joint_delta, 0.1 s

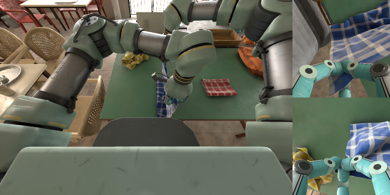R joints 109 20 -115 79 -105 79 65, 636 -113 1012, 27 0 -96, -83 50 -24, 0, tips 0 -8 143, 6 5 141, -4 7 141. L joints 96 -6 -85 110 -120 113 84, 308 -114 1012, 1 1 -100, 100 9 1, 0, tips 0 7 142, 0 -3 140, -10 2 143. Torso joints 369. Base. Head 0 58. Camera 96 -1 1389, 53 0 -85, 0 -100 0

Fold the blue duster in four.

R471522492513478468518524t500524484i475484478m524482477 L468477467480471474511526t500480486i478515478m532511474 B500500500 E499499
